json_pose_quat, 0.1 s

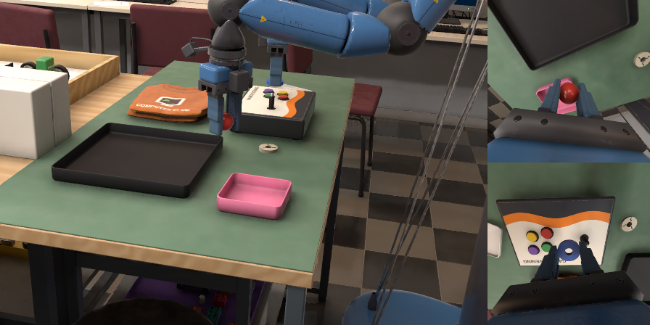R 485 -89 122, -1 -1 -100, 0 100 -1, 40. L 581 281 123, 0 0 -100, -68 -73 0, 32. Base. Camera 501 1420 528, 3 -92 -39, -100 -5 5
{"right": {"position": [0.485, -0.089, 0.122], "rotation": [0.003, 0.000, -1.000, 0.004], "gripper": 0.040}, "left": {"position": [0.581, 0.281, 0.123], "rotation": [0.001, 0.930, -0.367, 0.001], "gripper": 0.032}, "base": [0.000, 0.000, 0.000]}

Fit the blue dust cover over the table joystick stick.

{"right": {"position": [0.490, -0.058, 0.122], "rotation": [0.002, 0.000, -1.000, 0.001], "gripper": 0.001}, "left": {"gripper": 0.000}}
